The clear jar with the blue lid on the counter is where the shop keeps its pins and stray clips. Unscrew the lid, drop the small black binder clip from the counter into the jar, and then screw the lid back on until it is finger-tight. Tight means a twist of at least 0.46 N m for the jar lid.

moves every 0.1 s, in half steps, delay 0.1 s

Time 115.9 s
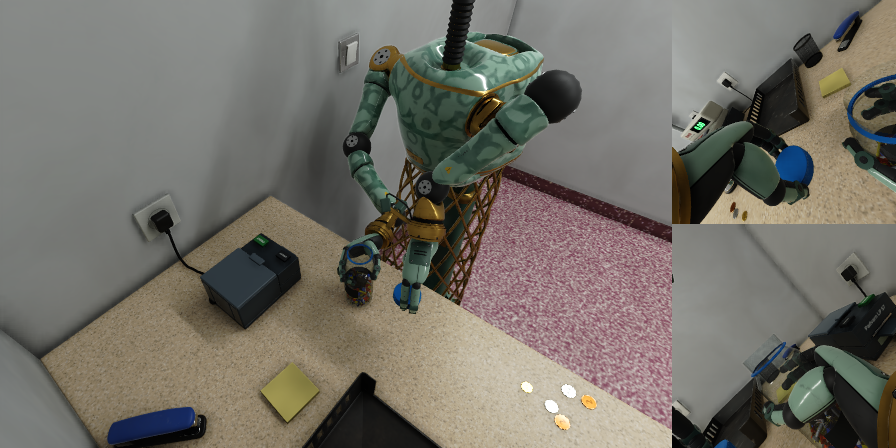C545 R513651360508500400400500492037t513517603i518576607m504557605e515639453 L532645349500600499515501599042t513489605i518433605m503435605e578565378

L475430525502468499500
L471442526502468499500
L466454530500468500500e464496522
L459470537500468500500
L452486542500468500500
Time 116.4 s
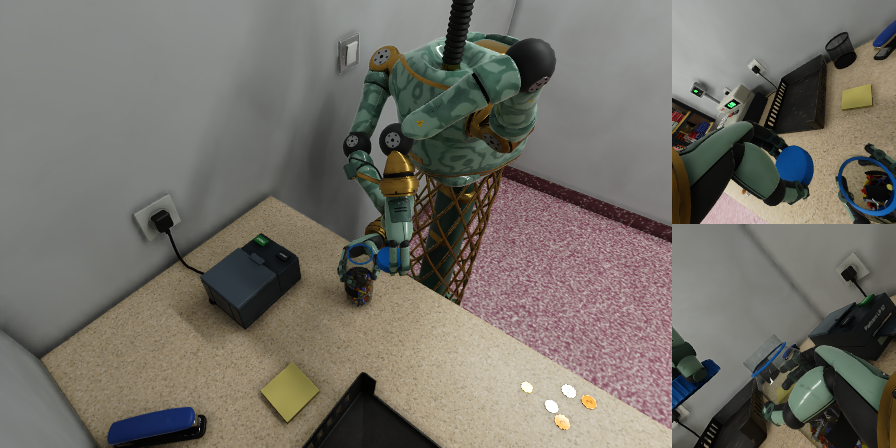C545 R513651359507500400400500493037t513517603i518576607m504557605e515639453 L523630357500600500484501599042t513489605i518433605m503435605e569561387

L453498539501472502500
L462506534501478502500
L473510525500484500500
L483512517500492500500
L493508509
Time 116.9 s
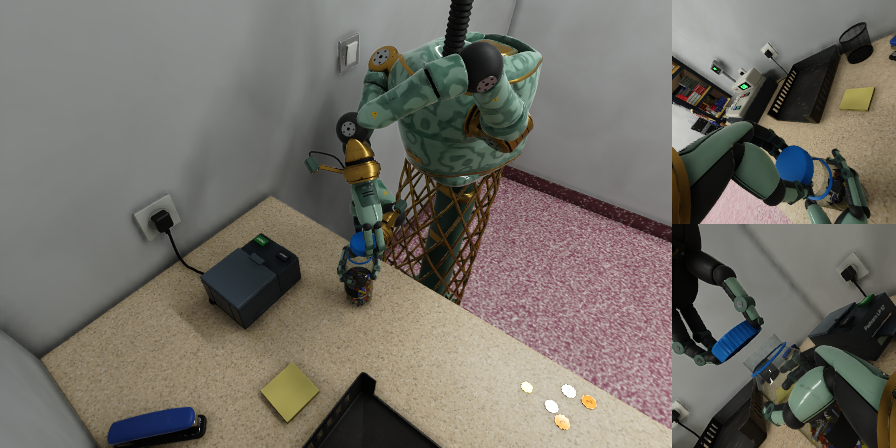C545 R513651360508500400400500492037t513517603i518576607m504557605e515639453 L513632364500600500466500594042t513489605i518433605m503435605e556565393

L500502504501500502500
hold
L501500502
hold
Lt503456483
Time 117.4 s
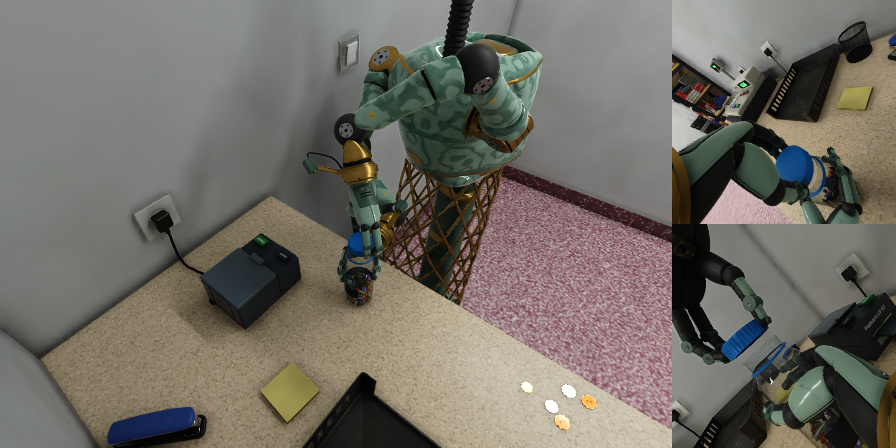C545 R513651359508500400400500492037t513517603i518576607m504557605e515639453 L513632365500600500466500594042t513489605i518433605m503435605e556565393

L501500504
hold
hold
hold
hold
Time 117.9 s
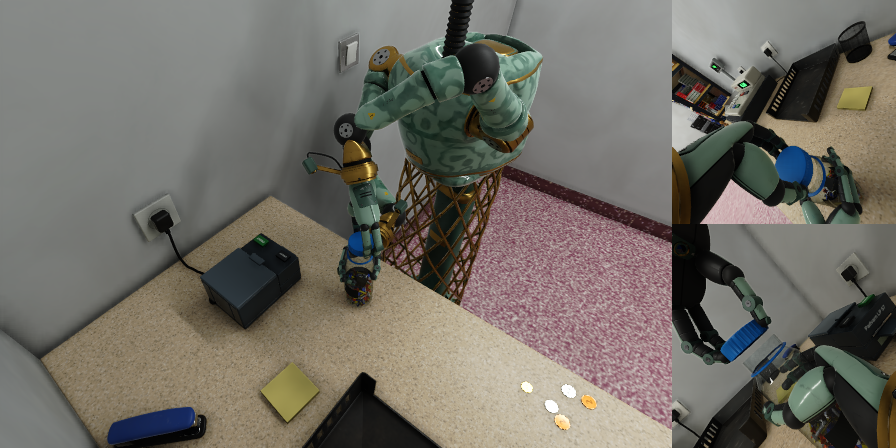C545 R513651359508500400400500492037t513517603i518576607m504557605e515639453 L513632365500600500466500594042t511489605i518433605m503435605e556565393

hold
hold
L500506504
L496512506
L497516503
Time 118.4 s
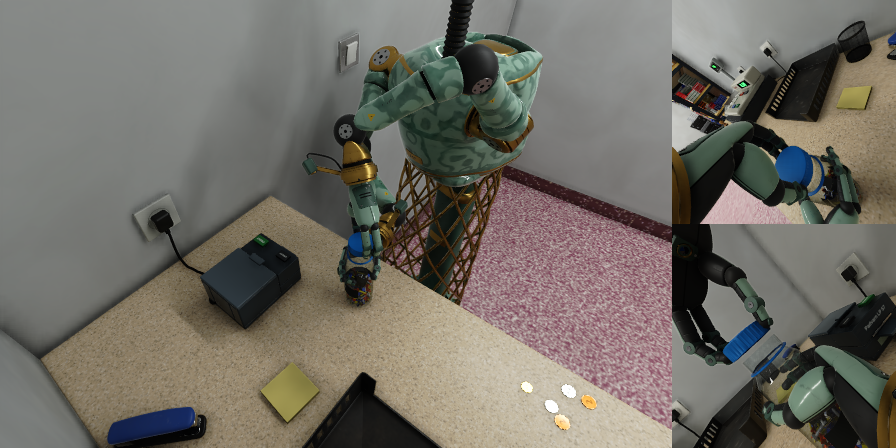C545 R513651359508500400400500492037t513517603i518576607m504557605e515639453 L513633365500600500466500594042t511489605i518433605m503435605e555565393

L499516503
L501514504
L501512504500502500500
R501502504500494500500 L501508502500518500500e506502489
R501502504500486500500 L501506502500540500500e520494484
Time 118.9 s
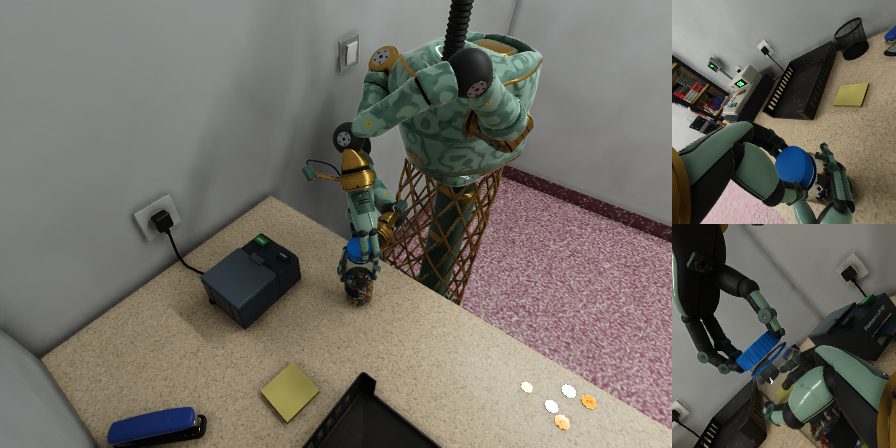C545 R513651360509500400400500491037t513517603i518577607m504557605e514639453 L512636365500600500471500596042t511489604i518434605m503435605e555566392

R501502502500480500500 L500504500500564500500
R503502503500474500500 L502504499500580500500
R503502503500472500500 L502504499500586500500t507456483m501518494e557492463
R503502503500472500500 L503504501500588500500
R506502504500472500500 L501504504500590500500
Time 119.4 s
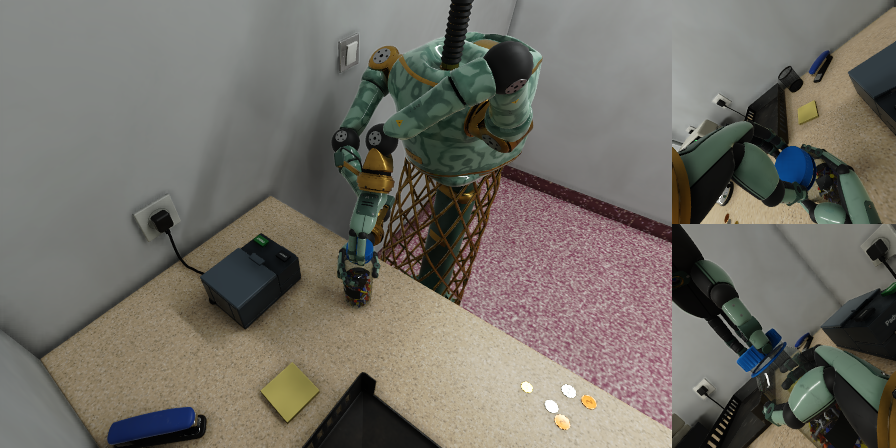C545 R514651360532500405405500468037t513517603i518577607m504557605e506637456 L512636365500600500542500591042t512489605i518434605m503435605e570562385

R506502504500470500500 L501504504500590500500
R504502505500470500500 L501504504500588500500e555532449
R504500505500472500500 L500504506500586500500
R502500506501474502500 L500502506500584500500e544562442
R500502506501474502500 L498502505498582501500
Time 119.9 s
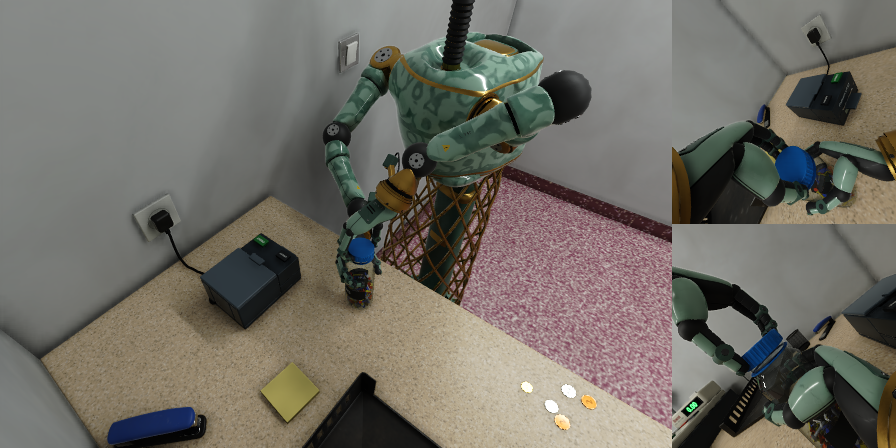C545 R516651360555500417417500445037t513517603i517577607m504557605e501634459 L512637365500600500595500531042t512489605i518434605m502435605e585571372

R500502504500472500500 L499504503500584500500
R500502504500472500500 L500502504500586500500
R500502504501476502500 L500502504500576500500
R502502506501480502500 L500502506501558502500t505459486i499527492m502516495
R502500506500486500500 L500502506501534502500t502480497i499512498m501507498
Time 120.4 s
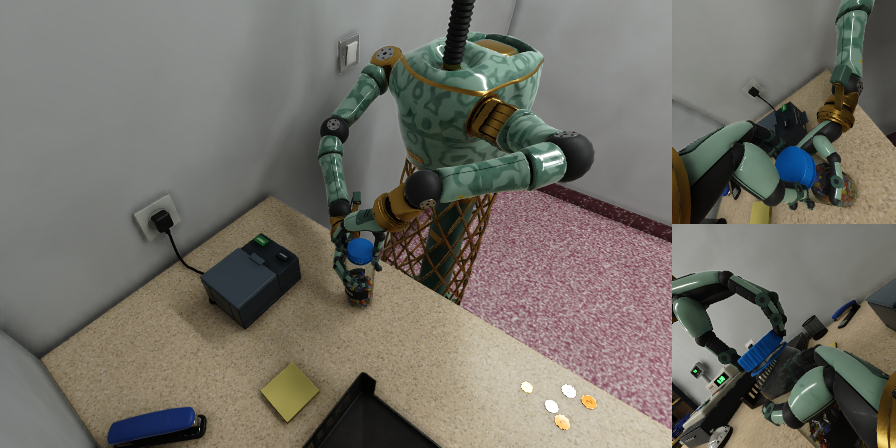C545 R517651361573500431431500427037t514517603i518577607m504557605e501628456 L512637365500600500592500462042t512489605i518434605m502435605e585587363

L502500506500514500500t500501500i500499500m500499500
Lt500501500i500498500m500498500
Lt501502500i500497500m500497500
Lt501502500i500496500m500496500
L501500504t502508499i500491500m500491500
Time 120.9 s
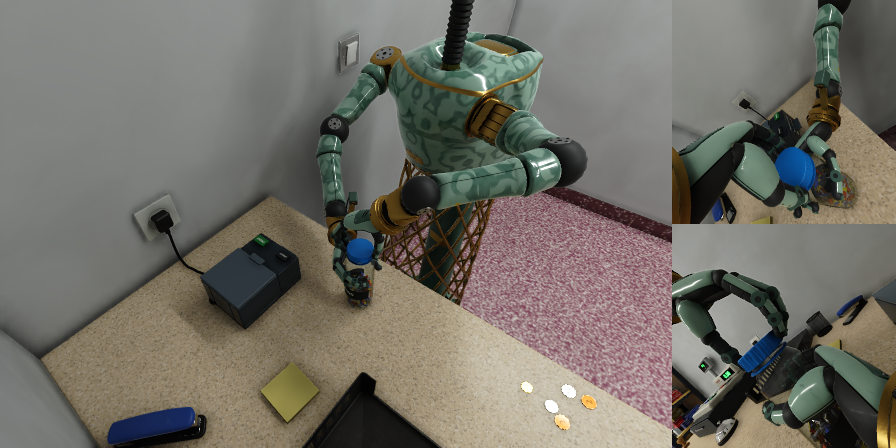C545 R517651361574499433433500426037t514517603i518577607m504557605e501628455 L512637365500600500590500456049t511493605i518430605m502432605e585587363

Lm501490500
Lt501504500i500496500m501495500
R500502506
L501500504t500498500
R502502506500506500500 L501500504500484500500t500498500
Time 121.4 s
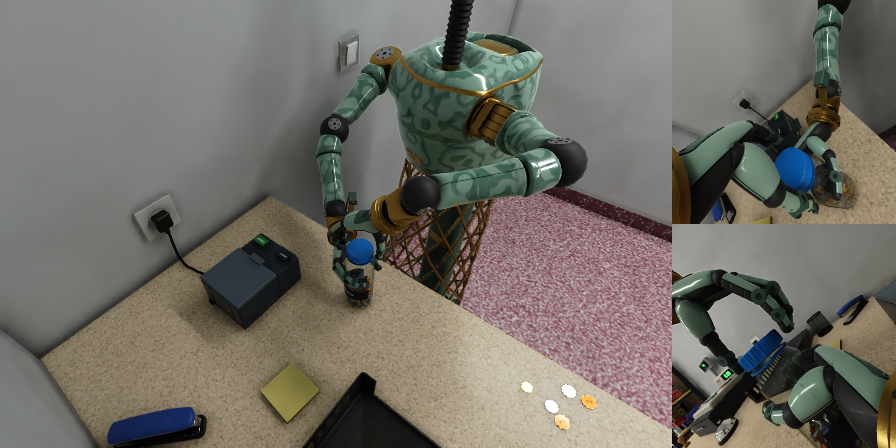C545 R517651361575499433433500425037t514517603i518577607m504557605e501628455 L512637365500600500590500456062t513499604i518423605m503424605e585587363

R500502504500514500500 L501500502500462500500
R500502504501520502500e501532519 L501500502500442500500e514476510
R500500504501524502500 L500500504500426500500
R500500506500526500500 L498500507500420500500
R498500507500526500500 L500498506500420500500
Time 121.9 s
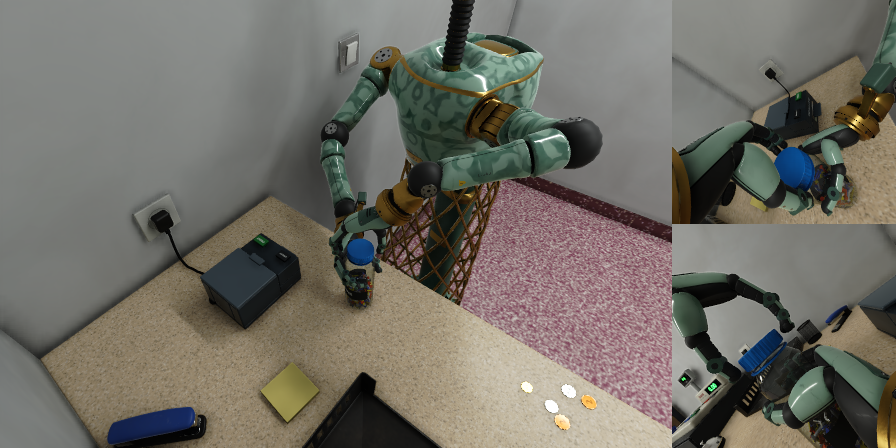C545 R516651360561500421421500439037t513517603i518577607m504557605e501636460 L512637365500600500599500512061t513498604i518423605m503424605e587576369

R498500505500526500500e520522503 L501498504500420500500
R498500505500528500500 L501500504502414499500
R499500503500530500500 L501500504503406501500
R499500503500532500500 L501500502501400502500
R499502503501532502500 L501500502498398501500
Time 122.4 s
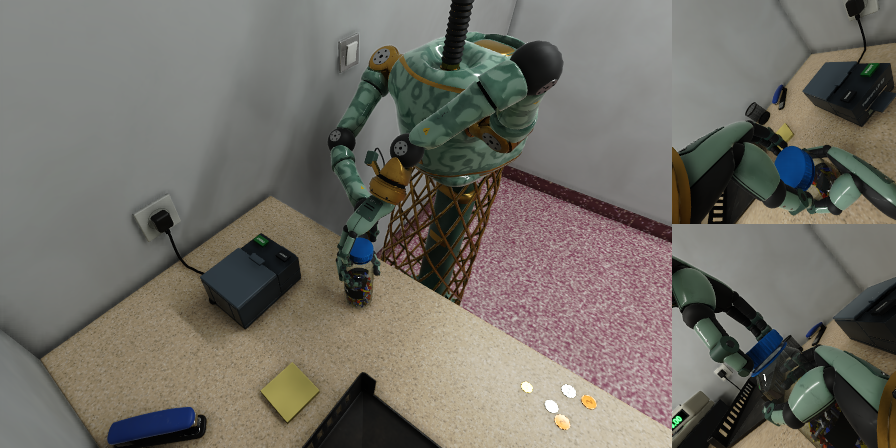C545 R515651360537499407407500463037t513517603i518577607m504557605e507640459 L512637365500600500557500582061t513498604i518423605m503424605e571560388

R496502501501532502500 L499502503498396501500
R497502503500534500500 L499502503501396502500
R497502503500530500500 L500500504501410502500t500495500i500502500m500501500
R497502503500524500500 L500500504500432500500t501481499i500511500m500506500
R497502503500516500500 L501500504500458500500t500494500i500503500m500502500
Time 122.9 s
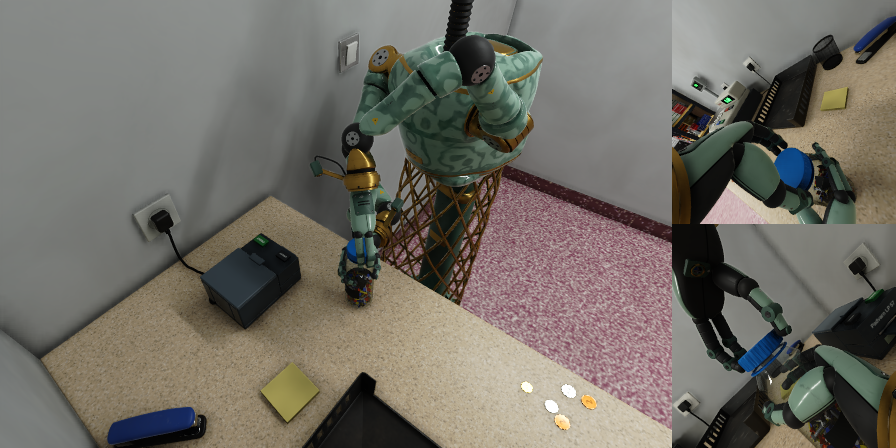C545 R513651360510500401401500490037t513517603i518577607m504557605e516642455 L512637365500600500473500596053t513492604i518427606m503426605e553564398

L501500504500482500500t500503500m500501500
Lt500507500
hold
Lt500495500i500504500m500505500
hold
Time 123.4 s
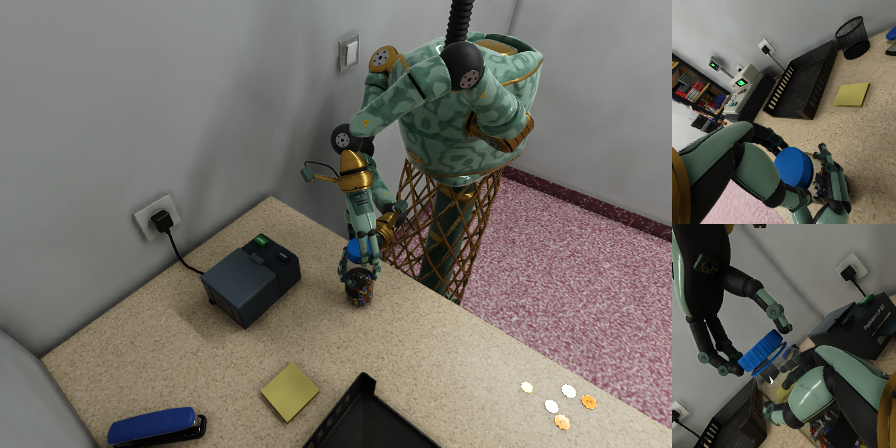C545 R513651359507500400400500493037t513517603i518577607m504557605e517642454 L512637365500600500465500594053t513494604i518428605m503428605e552566398

Li500504500m500505500
Lt500499500i500505500m500505500
Li500505500m501500500
Lt500493500m500502500
Lt502474495i500514497m500507498
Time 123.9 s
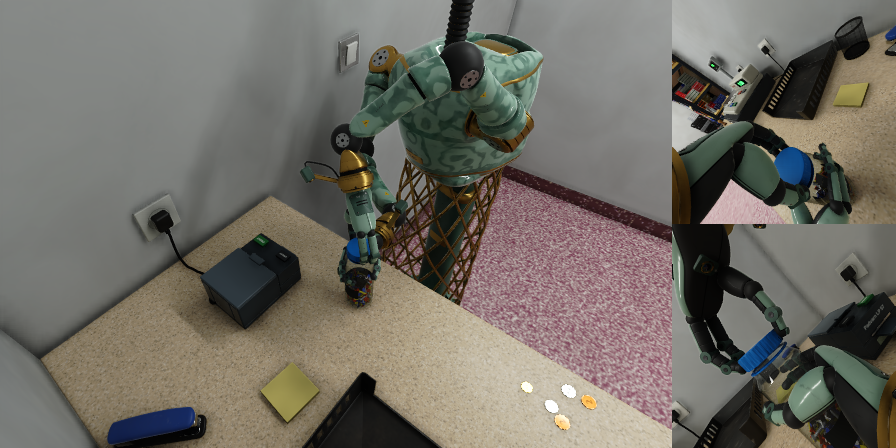C545 R513651359507500400400500493037t513517603i518577607m504557605e517642454 L512637365500600500465500594046t513491604i518433606m504432605e552566398

Lt503460488i499524494m500513497
R500502504500496500500 L501500502500506500500t504457484i499527492m501515496
R500502504500488500500 L501500502500518500500t504457482i499529491m501517495
R501502504500480500500 L501500502500534500500t504457482e519490488
R502500506500472500500 L503500503500548500500m500518495
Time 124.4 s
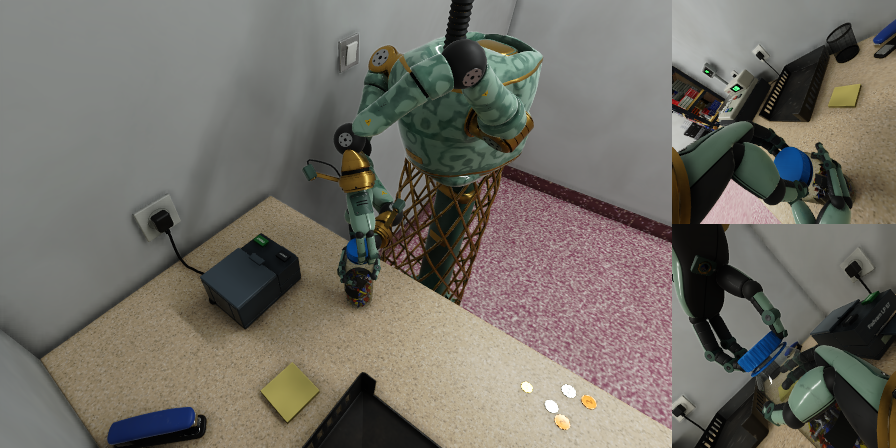C545 R513651359515500401401500485037t513517603i518577607m504557605e514641456 L511637365500600500479500598042t513487604i519434605m503433605e554564397

R504500505500466500500 L503500503500556500500i498529491
R504500505498466501500 L503500503500558500500
R503500507498466501500 L502500506500560500500e534492476
R503500507500464500500 L502500506500558500500
R503502507500468500500 L502500506500558500500
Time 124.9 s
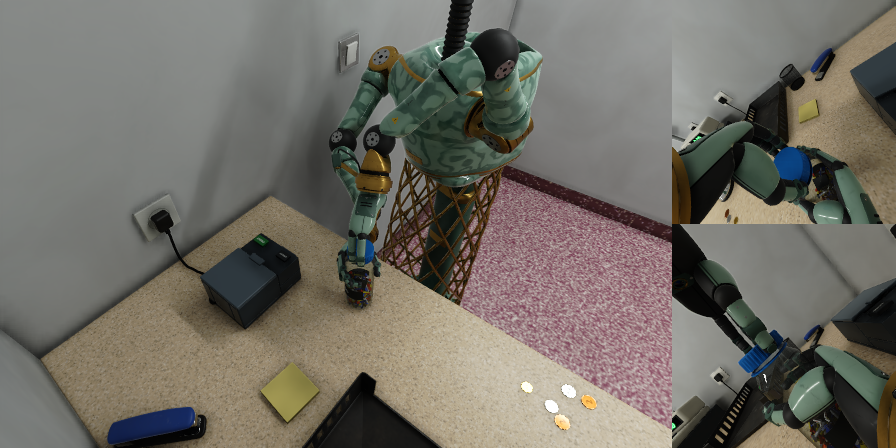C545 R515651360546499411411500454037t513517603i518577607m504557605e505639460 L512637365500600500534500594041t513487604i517433605m502433605e565559393

R501502508501476502500 L502500506500558500500
R500502506503484501500 L501500504500558500500e538510460
L501500504500558500500
L501500504500554500500
L501500504500550500500
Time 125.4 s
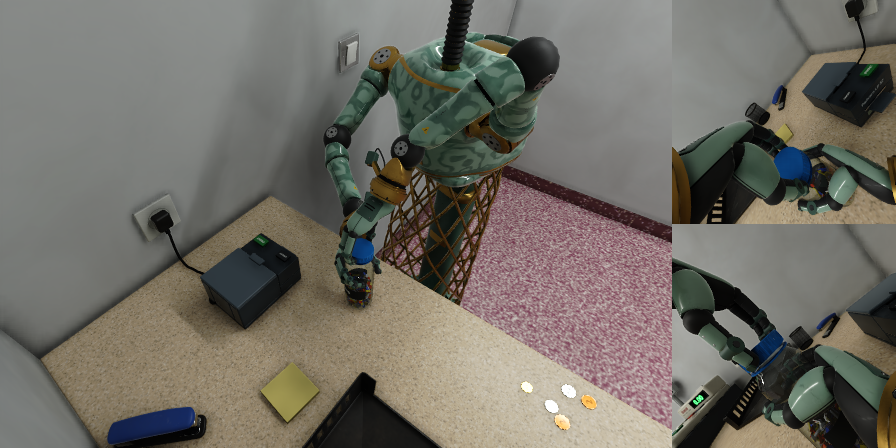C545 R516651360556500417417500444037t513517603i518577607m504557605e502637460 L512637366500600500578500562041t515487604i517433605m502433605e576561384

R502502506500498500500 L501498504500544500500
L501500504500536500500t498458483i501531491
L500500506500526500500t494458483m503516496
R504500505 L501498508500514500500
R504500505 Lt490459482i500532490
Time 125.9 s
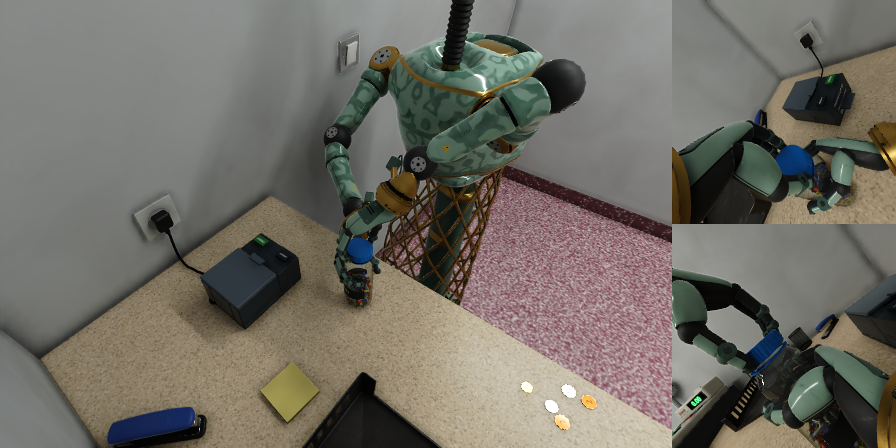C545 R515651360555500416416500445037t514517603i518577607m504557605e502637461 L512637365500600500592501539040t523486604i517432605m501435605e581565378

Lt489459483m503516495
hold
Lt488459483
L501500508502512499500t487459482
L500500506502526499500
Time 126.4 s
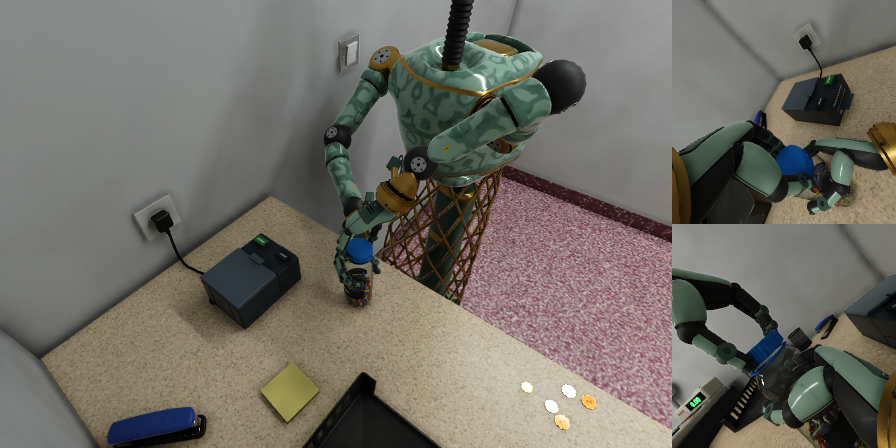C545 R515651360554500416416500446037t514517603i518577607m504557605e503637460 L512637365500600500593500536040t522486604i514432605m501434605e582566377

L502500506500524500500t486459482
L503498507500514500500
hold
hold
hold
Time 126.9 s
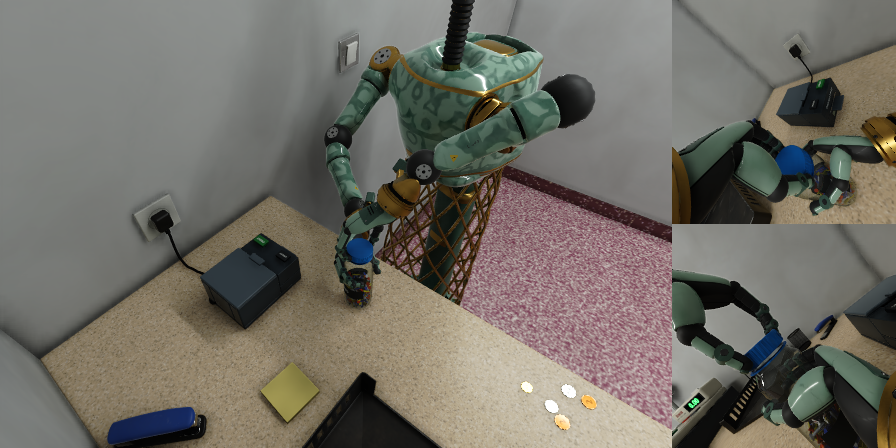C545 R515652360553500416416500447037t514517603i518577607m504557605e503637460 L512637365499600500596501528040t523486604i513432605m501435605e584569374

hold
Li504533489m504517494
hold
hold
Rt499534488m500490497 Li502532490
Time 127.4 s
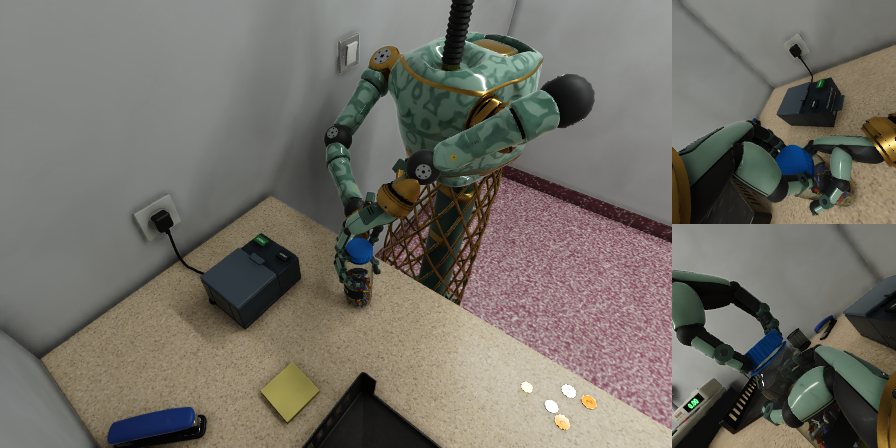C545 R515652360553500415415500447037t515517603i518577607m504556605e503637460 L512637365499600500596501528040t523486604i516432605m501435605e584569374

hold
hold
Li499531491m503516495
hold
Li497529492
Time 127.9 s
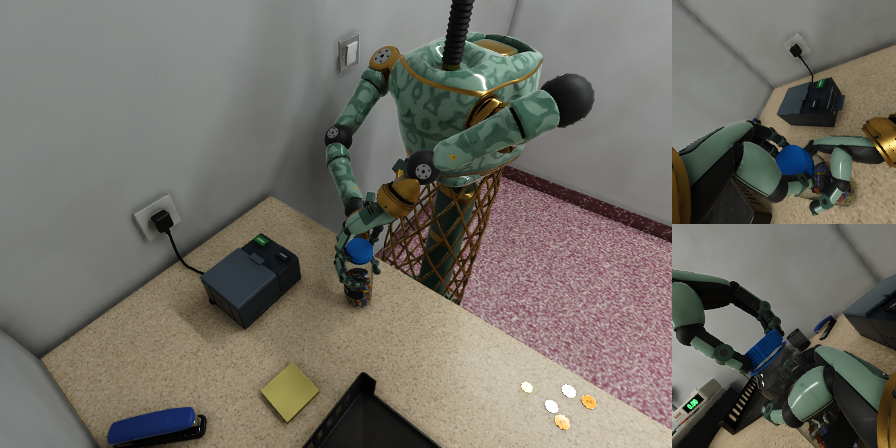C545 R515652360553500415415500447037t514517603i518576607m504556605e503637460 L512637365499600500596501529039t523486604i521432606m502434605e584569374

hold
hold
hold
hold
hold
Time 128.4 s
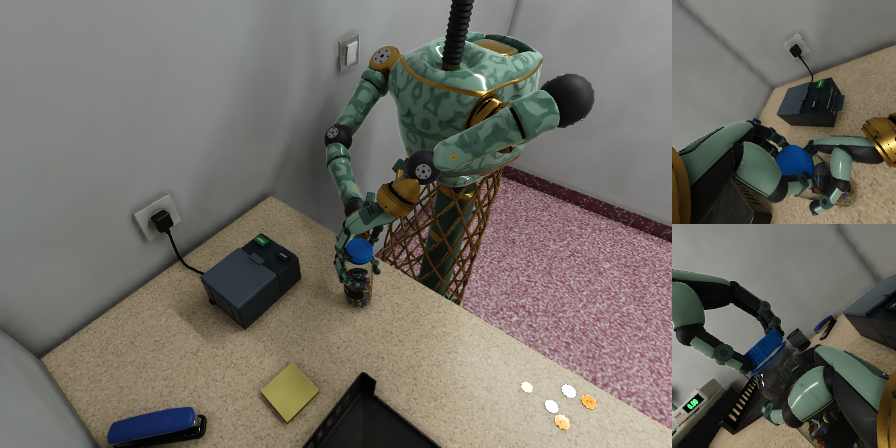C545 R515652360553500415415500447037t514517603i518576607m504556605e503637460 L512637365499600500596501528040t523486604i521432606m502434605e584569374

hold
hold
hold
L501500508
Rt498519496i499492501m500495499
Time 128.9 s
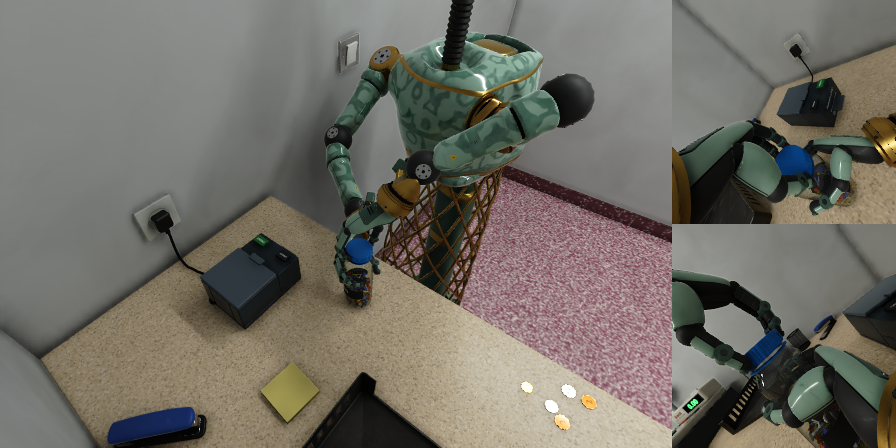C545 R515652360553500415415500447037t514517603i518577607m504556605e503637460 L512637365499600500596501528040t523486604i521432606m502434605e584569374

Rt500502500i500499500m500499500
Rt500499500i500501500m500501500
Rt500499500i500502501m500502500
Rt499498500i500503500m500502499 Lt490458482i496527492m503519494
Rt499492501i500504500m500506499 Lt497459483i495524493
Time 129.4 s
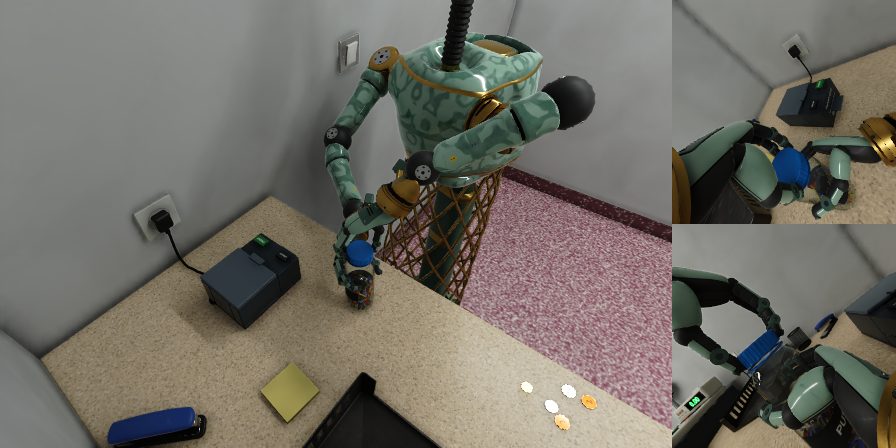C545 R515652360555500416416500445048t515512604i518581607m504564606e503637460 L512637365500600500596500527039t501486603i523437605m505431606e584569374

Rt498481500i500506498m500523498 Lt504460485
Rt498475497i499507497m500531497 Lt514463488i495519494
Ri499508497m500522498 Lt524465491m497522493
Rt500493499i499508497m500507500 Lt527465491i495516494
Ri500505498 Lt529463490i495517494m496522493
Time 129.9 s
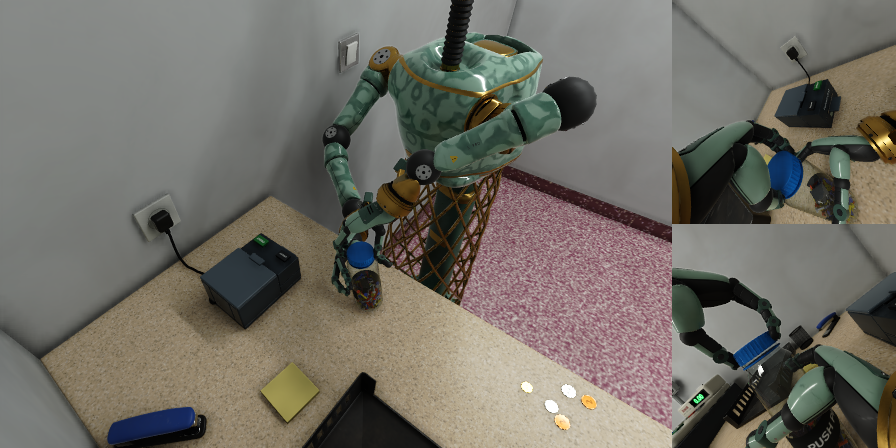C545 R516652360556500417417500444081t513487602i517588605m504592604e502637461 L512637366500600500597500526034t490483599i522441605m508431605e585569374

Rt500503501i500502499m500498501 Lt528461487i495519493
Ri501500500
Lt520457483i496523492m499520493
hold
Ri500502499
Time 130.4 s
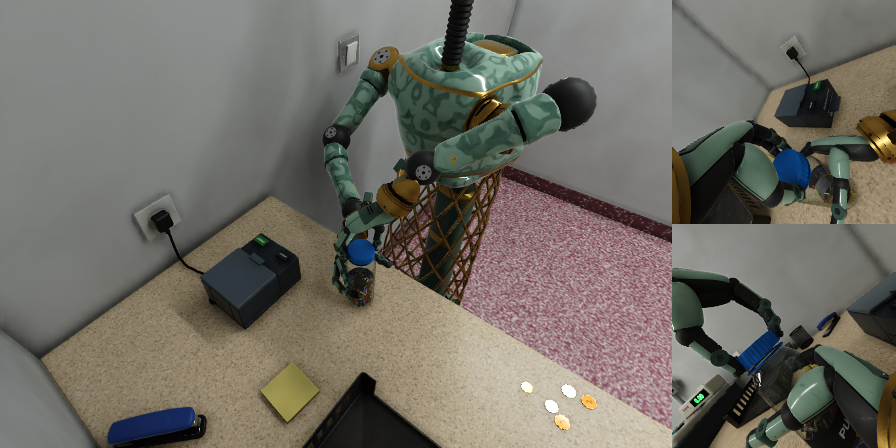C545 R516652360557500418418500443081t513490603i518588605m504590605e502637461 L512637366500600500597500525041t512489604i519436605m503434605e585569374

Lt508455482i498527492m501517495
hold
Ri500503499
hold
hold
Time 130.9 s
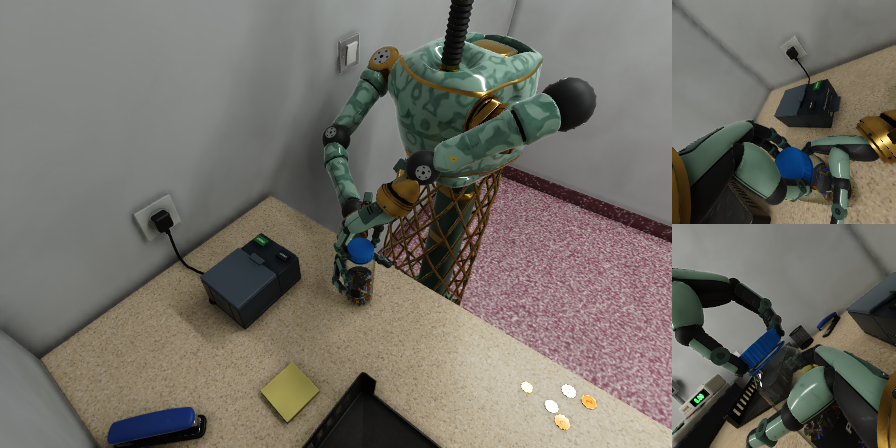C545 R516652360557500418418500443081t513490603i518589604m504590605e502637461 L512637366500600500597500525041t517488605i521435605m503434605e585569373

Ri500501500
Ri500499500 Lt502456482i496528491
hold
hold
hold
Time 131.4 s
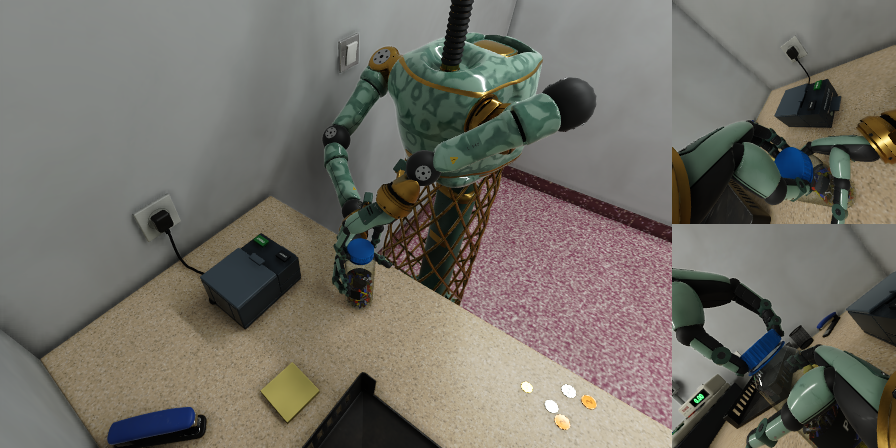C545 R516652360556500417417500444081t513490603i518589604m504590605e502637461 L512637365500600500597500526041t517488604i519435605m502434605e585569374

hold
Lt501456482m502516495
R498496511
R490496523
R483496534
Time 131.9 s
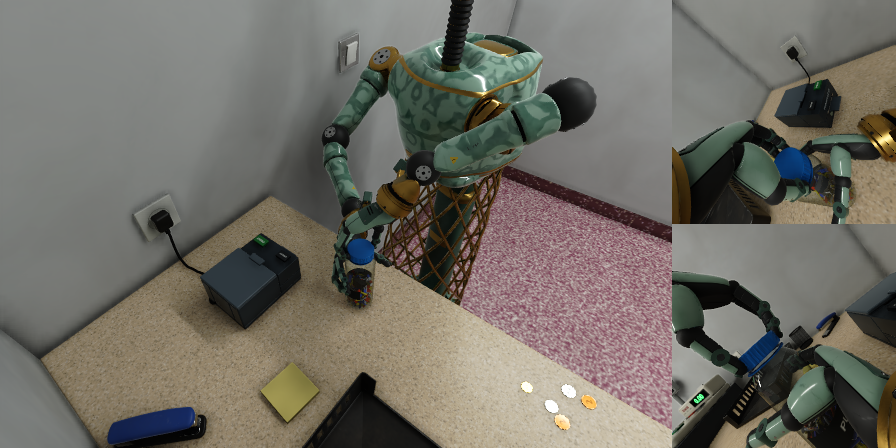C545 R514652362556500417417500444081t513490603i518589604m504590605e500637463 L512637365500600500597500526041t515488604i519435605m503434605e585569374

R479494540
R473492547
R468492555 Lt501456482m502517495
R468490555 L501494504
R474490544 L498484501500498500500
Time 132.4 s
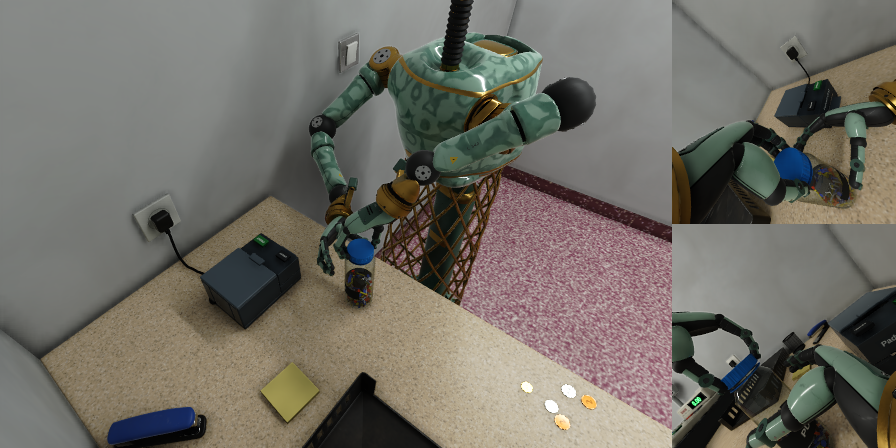C545 R506650375556500417417500444081t513490603i518589604m504590605e491635474 L512637366500600500597500525041t513488604i519435605m504433605e585569373

R485494529 L487482494500494500500
R495496515 L471488481500490500500
R500498506 L457496471498484501500
L445498468498482501500
L437498470500480500500t507457483
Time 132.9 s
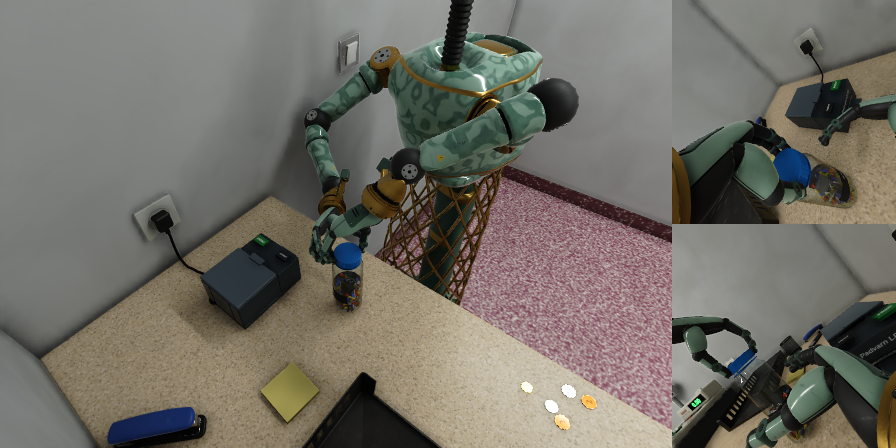C545 R504650378556500417417500444081t513490603i518589604m504590605e489635478 L502634359500600500593500536041t510487604i520435605m504432605e576570374

L436498477500480500500
L434498484498480501500
L436498490496482501500
L447500495499486503500t508457482
L461504498499488503500
